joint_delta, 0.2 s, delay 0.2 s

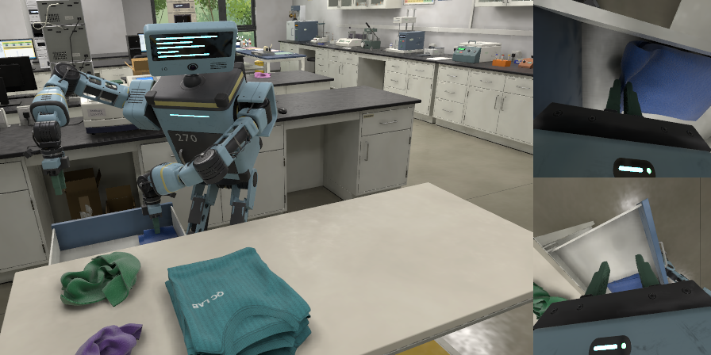R joints -24 139 32 95 119 -61 -88, 533 -337 945, 1 0 -100, -87 -49 -1, 46. L joints 95 -9 -111 87 67 -75 54, 324 -110 699, 3 3 -100, 77 64 5, 7. Torso joints 408. Base. Camera 1608 795 1516, -88 -29 -37, -31 95 -3

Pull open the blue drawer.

R500500500500500500500500 L498514516510514511487537 B500500500
